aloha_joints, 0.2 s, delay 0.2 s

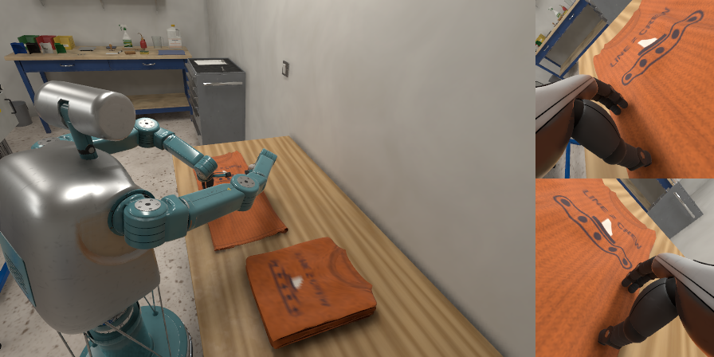R joints 88 13 -77 39 97 -55 -40, 698 -94 829, 1 0 -100, 55 83 1, 72, tips 15 3 125, 21 90 125, 4 90 126. L joints 100 0 -106 84 67 -103 142, 518 26 828, 0 -1 -100, -55 -84 1, 72, tips 15 -3 125, 21 -91 125, 4 -90 126. Torso joints 218. Base. Camera -125 -710 1566, 69 45 -56, 58 -81 6
[1.752, -0.002, -1.844, 1.474, 1.177, -1.805, 2.479, 0.75, 0.015, -0.003, 0.125, 0.021, -0.091, 0.125, 0.004, -0.090, 0.126, 1.544, 0.225, -1.342, 0.673, 1.687, -0.959, -0.698, 0.75, 0.015, 0.003, 0.125, 0.021, 0.090, 0.125, 0.004, 0.090, 0.126, 0.218, 0.000, 0.000, 0.000]

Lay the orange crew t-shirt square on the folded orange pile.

[1.738, -0.005, -1.851, 1.465, 1.166, -1.796, 2.481, 0.76, 0.015, -0.003, 0.124, 0.021, -0.091, 0.125, 0.004, -0.090, 0.125, 1.531, 0.217, -1.337, 0.655, 1.687, -0.951, -0.715, 0.75, 0.015, 0.003, 0.124, 0.021, 0.091, 0.126, 0.004, 0.090, 0.125, 0.218, 0.000, 0.000, 0.000]
